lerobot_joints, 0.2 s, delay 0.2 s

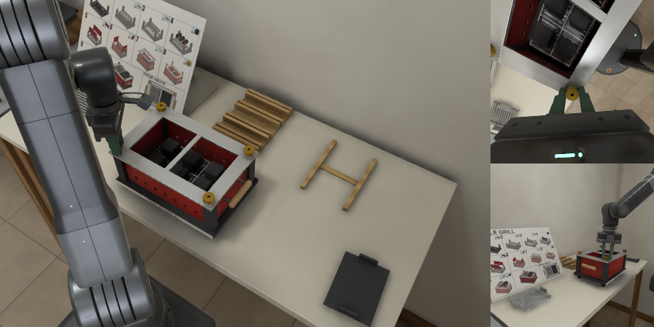R joints -54 28 103 0 49 -71, 349 282 157, 0 0 -100, -82 -57 1, 25. Torso joints 533. Base. Camera -95 -343 984, 53 33 -78, 55 -84 2
{"j1.pos": -53.5, "j2.pos": 28.4, "j3.pos": 102.7, "j4.pos": 0.1, "j5.pos": 49.1, "j6.pos": -71.3, "grip.pos": 22, "t1.pos": 532.6, "forward.pos": 0.0, "left.pos": 0.0, "turn_left.pos": 0.0}

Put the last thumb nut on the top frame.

{"j1.pos": -53.5, "j2.pos": 28.4, "j3.pos": 102.8, "j4.pos": 0.3, "j5.pos": 48.9, "j6.pos": -22.4, "grip.pos": 0, "t1.pos": 532.6, "forward.pos": 0.0, "left.pos": 0.1, "turn_left.pos": 0.0}
